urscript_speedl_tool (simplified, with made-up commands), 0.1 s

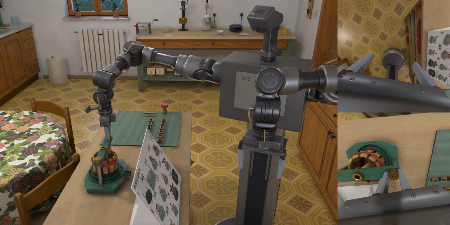R -308 753 1365, 0 100 0, -8 0 100, 26. L 277 594 842, 1 100 0, -88 1 47, 110. Base. Camera 932, -1 42 91, 100 2 0

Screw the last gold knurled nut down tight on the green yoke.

right: speedl(in_tool([0.000, 0.000, 0.000, 0.00, 0.00, 0.00]), a=5)
right: rq_move(159)
left: speedl(in_tool([0.000, 0.000, 0.000, 0.00, 0.00, 0.00]), a=5)
left: rq_move(0)
set_base([0.000, 0.000, 0.00])
